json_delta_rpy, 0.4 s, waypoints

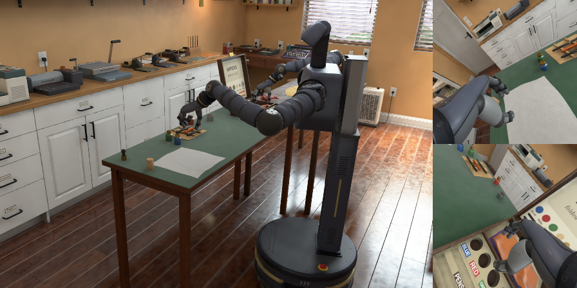R 333 -503 889, 1 2 -100, 98 20 1, 61, tips 15 9 124, 24 85 125, 6 85 125, -10 40 66, -21 39 59. L 569 279 964, 7 -10 -99, -98 17 -9, 39, tips 14 -20 124, 24 -74 125, 6 -74 125, -10 -40 66, -21 -39 60. Base. Camera 140 1823 1510, 18 -91 -37, -98 -21 3

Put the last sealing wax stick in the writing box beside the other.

{"right": {"position": {"x": 55.9, "y": 55.9, "z": 4.4}, "rotation": {"roll": -1.3, "pitch": 0.3, "yaw": 10.3}, "grip": 0.74, "thumb": {"thumb_x": 0.0, "thumb_y": -4.7, "thumb_z": 0.0}, "index": {"index_x": 0.0, "index_y": 4.9, "index_z": 0.0}, "middle": {"middle_x": 0.0, "middle_y": 4.7, "middle_z": 0.0}, "ring": {"ring_x": -0.1, "ring_y": 0.1, "ring_z": -0.5}, "little": {"little_x": 0.2, "little_y": 0.2, "little_z": 0.1}}, "left": {"position": {"x": 0.0, "y": 0.1, "z": -0.1}, "thumb": {"thumb_x": 0.2, "thumb_y": -0.6, "thumb_z": 0.0}, "index": {"index_x": 0.0, "index_y": -0.1, "index_z": 0.0}, "middle": {"middle_x": 0.0, "middle_y": -0.1, "middle_z": 0.0}, "ring": {"ring_x": 0.0, "ring_y": 0.1, "ring_z": 0.2}, "little": {"little_x": 0.2, "little_y": -0.3, "little_z": 0.2}}}
